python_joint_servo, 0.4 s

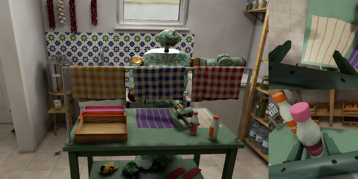R joints 61 8 -77 88 15 -64 81, 595 98 65, 81 40 -43, 45 -89 1, 50. L joints 113 65 -90 117 142 -121 95, 422 303 214, 0 0 -100, 0 -100 0, 110. Torso joints 300. Base. Camera 1590 -276 596, -95 1 -30, 1 100 2
right.servo_j([1.062, 0.142, -1.346, 1.536, 0.257, -1.119, 1.421])
right.gripper.move(0.050)
left.servo_j([1.964, 1.140, -1.577, 2.050, 2.486, -2.117, 1.652])
left.gripper.move(0.110)
torso.move(0.300)
base.move(0.000, 0.000, 0.000)

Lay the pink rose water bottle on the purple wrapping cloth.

right.servo_j([1.064, 0.143, -1.345, 1.537, 0.263, -1.119, 1.419])
right.gripper.move(0.043)
